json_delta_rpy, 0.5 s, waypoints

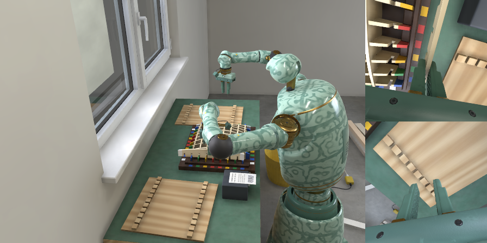R 589 -347 181, 0 0 -100, 98 -18 0, 25. L 449 253 125, -1 1 -100, -25 97 2, 5. Base. Camera -97 1543 1001, 42 -79 -45, -90 -44 -6

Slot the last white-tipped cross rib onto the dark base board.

{"right": {"position": {"x": 0.1, "y": 0.0, "z": -0.2}, "rotation": {"roll": 0.1, "pitch": 0.1, "yaw": 0.0}}, "left": {"position": {"x": -7.8, "y": -76.3, "z": -16.6}, "rotation": {"roll": -0.5, "pitch": 0.1, "yaw": 0.4}, "grip": 0.00}, "base": {"forward": 0.0, "left": 0.1, "turn_left": 0.0}}
